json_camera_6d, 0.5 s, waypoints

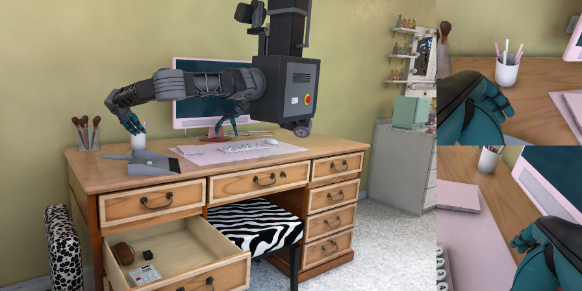R 48 -73 1852, -8 99 11, -98 -10 20, 96, tips 15 -12 123, 21 106 124, 4 106 125, -13 107 122. L -352 -69 1459, 54 69 48, 55 13 -82, 44, tips 15 -17 124, 21 -76 125, 4 -76 125, -12 -77 122. Base. Camera 1250, 3 -97 -22
{"right": {"position": [0.048, -0.073, 1.852], "rotation": [-0.205, 0.087, -0.975, -0.975, -0.104, 0.196], "gripper": 0.096, "thumb": [0.015, -0.012, 0.123], "index": [0.021, 0.106, 0.124], "middle": [0.004, 0.106, 0.125], "ring": [-0.013, 0.107, 0.122]}, "left": {"position": [-0.352, -0.069, 1.459], "rotation": [0.633, -0.708, 0.314, 0.555, 0.131, -0.822], "gripper": 0.044, "thumb": [0.015, -0.017, 0.124], "index": [0.021, -0.076, 0.125], "middle": [0.004, -0.076, 0.125], "ring": [-0.012, -0.077, 0.122]}, "base": [0.000, 0.000, 0.000]}

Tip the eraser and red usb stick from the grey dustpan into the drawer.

{"right": {"position": [0.048, -0.073, 1.852], "rotation": [-0.205, 0.087, -0.975, -0.975, -0.103, 0.196], "gripper": 0.096, "thumb": [0.015, -0.012, 0.123], "index": [0.021, 0.106, 0.124], "middle": [0.004, 0.106, 0.125], "ring": [-0.013, 0.107, 0.122]}, "left": {"position": [-0.409, -0.033, 1.374], "rotation": [0.798, -0.590, -0.122, 0.267, 0.527, -0.807], "gripper": 0.044, "thumb": [0.015, -0.017, 0.124], "index": [0.021, -0.076, 0.125], "middle": [0.004, -0.076, 0.126], "ring": [-0.012, -0.077, 0.122]}, "base": [0.000, 0.000, 0.000]}
